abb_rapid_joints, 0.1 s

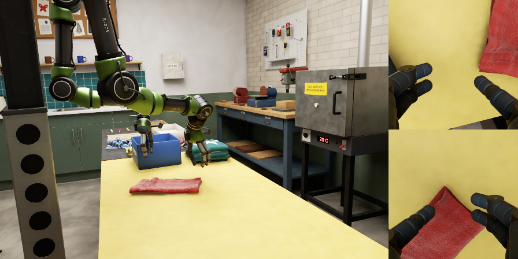R joints -9 3 79 32 -81 81, 473 -119 890, 9 -13 -99, 20 -97 15, 44, tips 0 -31 145, 12 30 146, -12 30 146. L joints -13 -14 98 41 -96 69, 325 81 917, 3 -8 -100, -55 -83 5, 52, tips 0 35 146, 12 -34 147, -12 -34 146. Torso joints 840. Base. Camera -111 -1113 1227, 49 86 -17, 86 -50 -4
T_ROB_R: MoveAbsJ [-9.2,2.8,78.7,32.2,-81.0,80.9], vmax, fine, tool0;
T_ROB_R: g_MoveTo 44.2;
T_ROB_R: Set_thumb [0.0,-31.3,145.3];
T_ROB_R: Set_index [11.5,29.9,146.2];
T_ROB_R: Set_middle [-11.5,30.1,146.4];
T_ROB_L: MoveAbsJ [-13.1,-13.9,98.0,41.1,-96.4,68.7], vmax, fine, tool0;
T_ROB_L: g_MoveTo 52.2;
T_ROB_L: Set_thumb [0.0,35.4,145.8];
T_ROB_L: Set_index [11.5,-34.2,146.7];
T_ROB_L: Set_middle [-11.5,-33.6,146.4];
Set_torso [840.4];
Set_base [0.0,0.0,0.0];

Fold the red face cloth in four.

T_ROB_R: MoveAbsJ [-8.0,3.3,78.4,30.9,-87.3,71.2], vmax, fine, tool0;
T_ROB_R: g_MoveTo 44.1;
T_ROB_R: Set_thumb [0.0,-31.8,145.2];
T_ROB_R: Set_index [11.5,30.4,146.2];
T_ROB_R: Set_middle [-11.5,30.0,146.3];
T_ROB_L: MoveAbsJ [-12.1,-14.3,100.0,40.0,-97.7,68.6], vmax, fine, tool0;
T_ROB_L: g_MoveTo 52.4;
T_ROB_L: Set_thumb [0.0,35.3,145.8];
T_ROB_L: Set_index [11.5,-34.4,146.8];
T_ROB_L: Set_middle [-11.5,-33.3,146.2];
Set_base [0.1,0.1,0.0];
